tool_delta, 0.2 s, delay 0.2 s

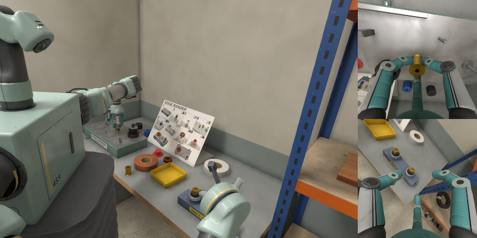R 159 444 514, 23 57 79, 96 0 -28, 72, tips 0 -44 147, 38 22 147, -38 22 147. L -360 560 1257, -1 100 0, -99 -1 13, 20, tips 0 17 147, 16 -9 147, -16 -9 146. Base. Camera 1486, 2 36 93, 100 -5 0

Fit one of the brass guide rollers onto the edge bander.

R500500500500500500499t500500499i500500500m500500500 L500500511500500500485t500484492i480512488m519512488 B500500500
